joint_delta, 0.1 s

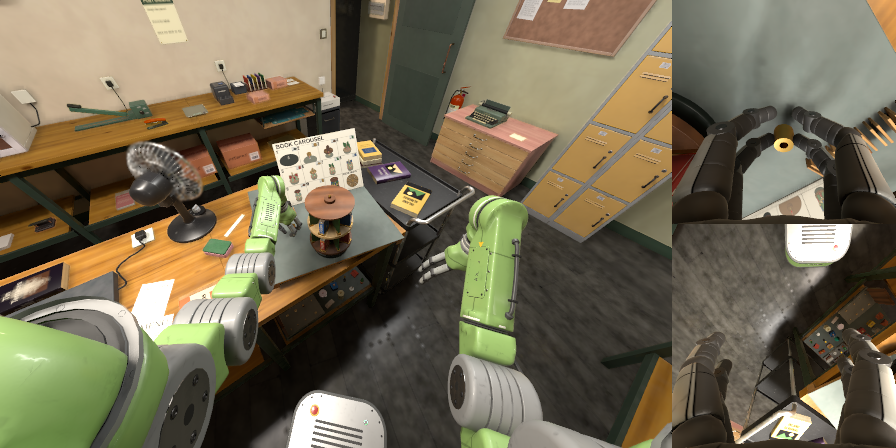R joints 7 -25 97 46 109 160 12, 469 -247 217, 0 0 -100, 0 100 0, 126, tips 18 -74 147, 18 74 147, -18 74 147, -18 -74 147. L joints 12 41 8 49 149 109 25, 676 308 79, 15 -5 -99, 31 95 0, 16, tips 18 16 147, 18 -16 146, -18 -18 148, -18 18 148. Torso joints 847. Base. Head 10 48. Camera 113 14 792, 66 12 -75, 17 -98 0

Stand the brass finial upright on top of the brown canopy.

R500499500501500500500500 L500495514509487526488500t500500500i500500501m500505498r500495498 B500500500
